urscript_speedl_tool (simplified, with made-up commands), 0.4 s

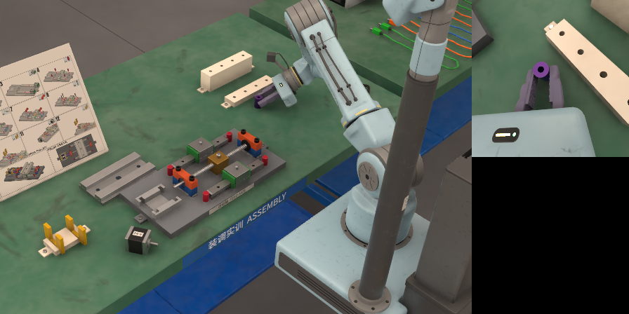R 122 1195 1733, -84 50 -21, -25 0 97, 20. Base. Camera 1217, 3 63 77, 100 -4 0

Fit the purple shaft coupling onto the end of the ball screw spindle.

speedl(in_tool([0.024, -0.005, -0.003, 0.02, -0.03, -0.02]), a=5)
rq_move(255)
set_base([0.000, 0.000, 0.000])
